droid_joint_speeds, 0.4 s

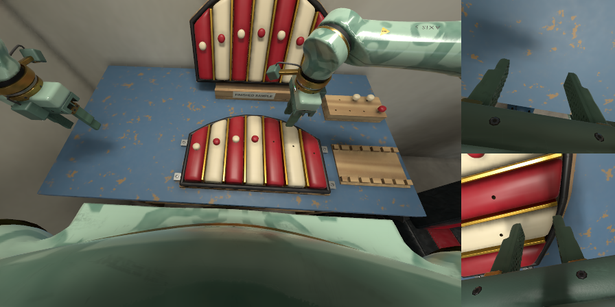R joints 104 41 -101 113 -120 96 -46, 455 -159 94, 0 1 -100, 100 -1 0, 36. L joints 83 89 -74 123 124 -108 68, 376 419 126, 0 0 -100, 0 -100 0, 68. Torso joints 266. Base. Head 3 66. Camera 156 3 471, 41 2 -91, 5 -100 0

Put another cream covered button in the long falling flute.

[0.08, 0.38, -0.12, -0.48, 0.13, -0.06, -0.86, 0.67, 0.00, 0.00, 0.00, 0.00, 0.00, 0.00, 0.00, 0.38, 0.000, 0.000, 0.000, 0.000, 0.00, 0.00]
